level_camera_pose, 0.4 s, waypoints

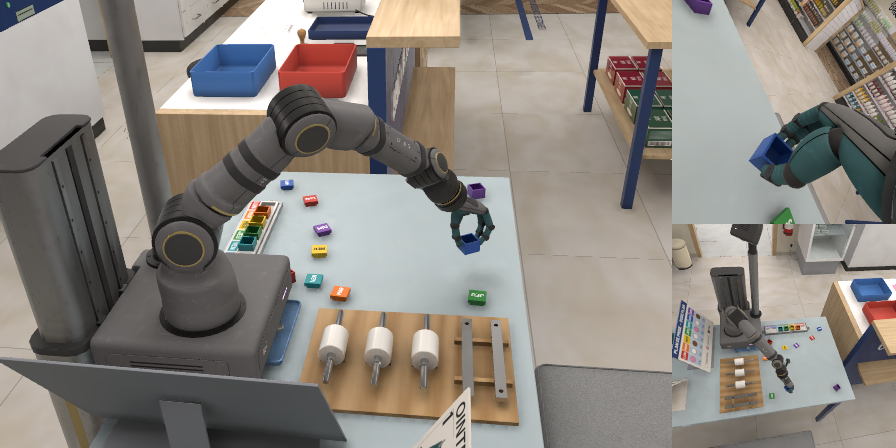R 232 761 1189, 0 100 -1, 94 0 34, 29, tips 13 18 104, 18 59 105, 3 60 105. Base. Camera 1682, -3 51 86, 100 5 0
R558690547500600499594500534029t500500500i500500500m500500500 B500500500

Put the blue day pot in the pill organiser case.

R534689550499600500561501580014t501516496i500489497m500493498
